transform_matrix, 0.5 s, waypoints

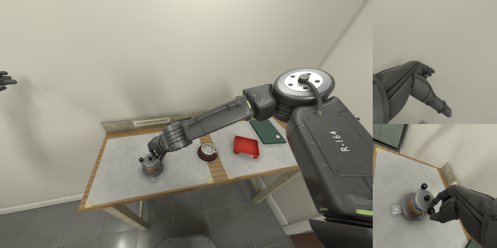R 408 101 83, 0 0 -100, 61 79 0, 2, tips 6 29 105, 19 50 105, 6 37 61, -8 33 55, -18 34 48. L 500 502 366, 79 -58 -22, -58 -81 3, 81, tips 13 10 103, 18 -89 104, 3 -90 105, -11 -90 102, -24 -88 86. Base. Camera 135 0 518, 72 -3 -69, -3 -100 0
right matrix: -0.790 0.613 0.003 0.408 0.613 0.790 0.000 0.101 -0.002 0.001 -1.000 0.083; gripper: 0.002; thumb: 0.006 0.029 0.105; index: 0.019 0.050 0.105; middle: 0.006 0.037 0.061; ring: -0.008 0.033 0.055; little: -0.018 0.034 0.048
left matrix: 0.200 -0.584 0.787 0.500 -0.103 -0.811 -0.576 0.502 0.974 0.034 -0.222 0.366; gripper: 0.081; thumb: 0.013 0.010 0.103; index: 0.018 -0.089 0.104; middle: 0.003 -0.090 0.105; ring: -0.011 -0.090 0.102; little: -0.024 -0.088 0.086
base: 0.000 0.000 0.000

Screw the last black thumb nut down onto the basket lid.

right matrix: -0.790 0.614 0.002 0.408 0.614 0.790 0.000 0.101 -0.002 0.001 -1.000 0.083; gripper: 0.003; thumb: 0.014 0.026 0.105; index: 0.012 0.054 0.105; middle: 0.006 0.037 0.060
left matrix: 0.201 -0.584 0.786 0.500 -0.103 -0.811 -0.576 0.502 0.974 0.035 -0.223 0.366
